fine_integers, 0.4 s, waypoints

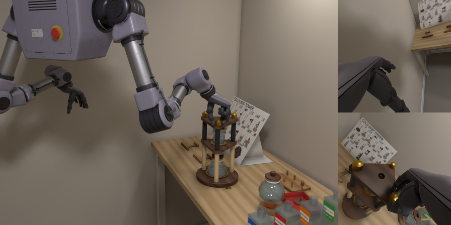R 405 -414 301, -1 -1 -100, 80 -60 0, 30, tips 15 24 124, 22 69 126, 5 70 125, -12 41 59, -27 39 54. L 333 307 291, 0 -1 -100, -100 1 0, 96, tips 15 12 123, 26 -105 124, 5 -106 125, -16 -106 122, -40 -102 103. Base. Camera -827 -835 706, 85 45 -27, 47 -88 -1
40483,-41412,30091,28049,14007,-196,3017,1502,2438,12423,2247,6939,12561,500,6972,12481,-1155,4118,5907,-2743,3892,5357,33270,30663,29074,22124,-22238,116,9600,1503,1198,12309,2592,-10543,12444,500,-10619,12530,-1612,-10634,12168,-3972,-10203,10318,0,0,0

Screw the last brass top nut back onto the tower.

40279,-41366,30089,19153,24915,-133,3013,1509,2371,12420,2207,7009,12559,500,6933,12499,-1150,4015,6551,-2713,3771,5910,33289,30631,29076,22141,-22247,112,9600,1500,1195,12310,2592,-10540,12445,500,-10616,12531,-1612,-10633,12168,-3972,-10201,10319,3,6,1
